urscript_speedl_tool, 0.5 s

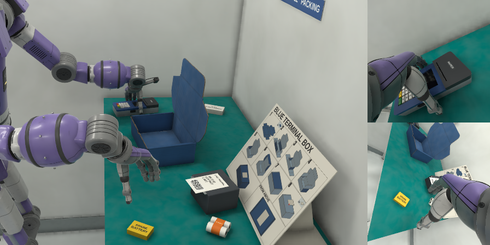R -75 630 881, 24 97 -10, 39 0 92, 88, tips 15 -4 125, 21 98 125, 4 99 125, -13 99 121. L -163 803 1748, 8 100 5, 37 1 -93, 96, tips 15 18 120, 21 -111 121, 4 -112 122, -13 -113 118. Base. Camera 1646, 3 45 89, 100 -6 0

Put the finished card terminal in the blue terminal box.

speedl(in_tool([0.000, 0.000, 0.000, 0.00, 0.00, 0.00]), a=5) # right
rq_move(23) # right
set_thumb([0.000, 0.000, 0.000]) # right
set_index([0.000, 0.000, 0.000]) # right
set_middle([0.000, 0.000, 0.000]) # right
set_ring([0.000, 0.000, 0.000]) # right
speedl(in_tool([0.000, 0.000, 0.000, 0.00, 0.00, 0.00]), a=5) # left
rq_move(22) # left
set_thumb([0.000, -0.030, 0.009]) # left
set_index([0.000, 0.025, 0.009]) # left
set_middle([0.000, 0.031, 0.007]) # left
set_ring([0.000, 0.030, 0.006]) # left
set_base([0.000, 0.000, 0.000])
